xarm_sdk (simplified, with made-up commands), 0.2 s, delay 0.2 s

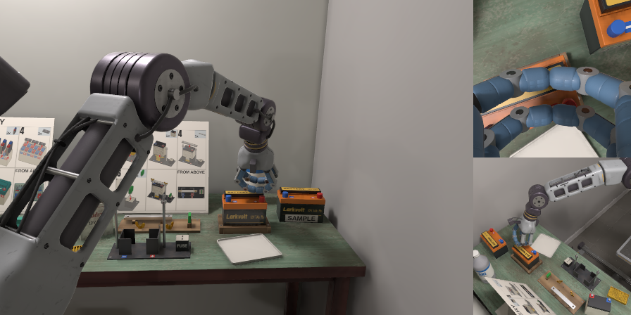R 733 657 118, 13 43 -89, 95 -31 -1, 0, tips 18 -8 131, 18 5 131, -18 6 130, -18 -6 130. Camera 565 -302 454, 11 96 -25, 99 -10 4
arm.set_servo_cartesian([732.8, 657.4, 117.6, -179.6, -26.9, 71.9])
arm.set_gripper_position(0)
arm.move_thumb(18.4, -7.6, 130.5)
arm.move_index(18.4, 5.0, 130.6)
arm.move_middle(-18.4, 6.2, 130.4)
arm.move_ring(-18.4, -6.2, 130.4)

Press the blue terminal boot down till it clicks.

arm.set_servo_cartesian([663.7, 657.2, 115.5, -179.7, -27.2, 71.9])
arm.set_gripper_position(1)
arm.move_thumb(18.4, -6.6, 129.5)
arm.move_index(18.4, 2.2, 128.8)
arm.move_middle(-18.4, 2.6, 128.8)
arm.move_ring(-18.4, -2.5, 128.7)
